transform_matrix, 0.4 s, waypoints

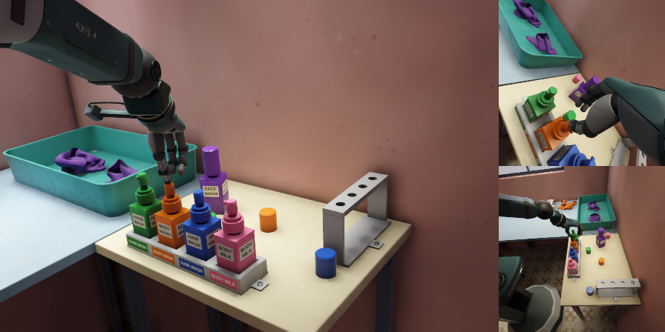R 529 240 962, 1 0 -100, 90 43 1, 28, tips 16 26 123, 23 69 125, 7 69 125. Base. Camera 7 -395 1269, 71 61 -35, 63 -78 -7
matrix: -0.430 0.903 0.006 0.529 0.903 0.430 0.003 0.240 0.000 0.006 -1.000 0.962; gripper: 0.028; thumb: 0.016 0.026 0.123; index: 0.023 0.069 0.125; middle: 0.007 0.069 0.125
base: 0.000 0.000 0.000

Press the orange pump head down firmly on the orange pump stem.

matrix: -0.430 0.903 0.001 0.530 0.903 0.430 0.002 0.240 0.001 0.002 -1.000 0.955; gripper: 0.029; thumb: 0.015 0.024 0.125
